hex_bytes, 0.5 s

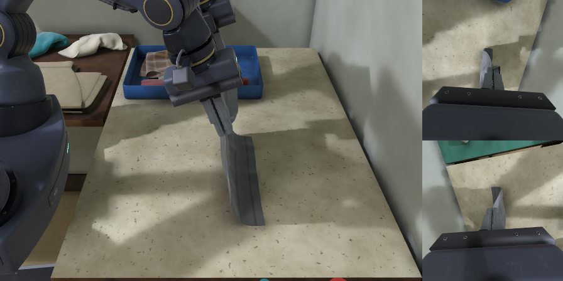R 21 401 589, 34 94 0, -94 34 0, 3. L 22 400 843, 34 94 0, 94 -34 0, 2. Base. Camera 611, 0 59 81, 100 0 0

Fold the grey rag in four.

7FB83F8107DD8027FEF857FC7CA8208217FD7FDF98800800800
